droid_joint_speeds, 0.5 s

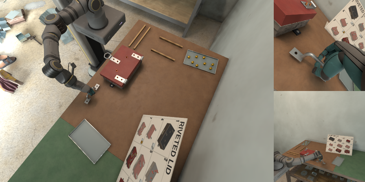R joints 104 88 96 66 -62 65 -45, 373 -462 35, 9 0 -100, 100 4 9, 0, tips 15 29 90, 16 45 91, 5 37 58. Torso joints 505. Base. Camera 723 -528 702, -19 29 -94, 85 52 -1

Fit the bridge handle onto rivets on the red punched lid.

[0.12, -0.32, 0.13, 0.41, 0.10, 0.01, 0.46, 1.00, 0.000, 0.000, 0.000, 0.000, -0.003, 0.000, 0.000, 0.000, -0.006, -0.008, 0.000, 0.000, 0.000]
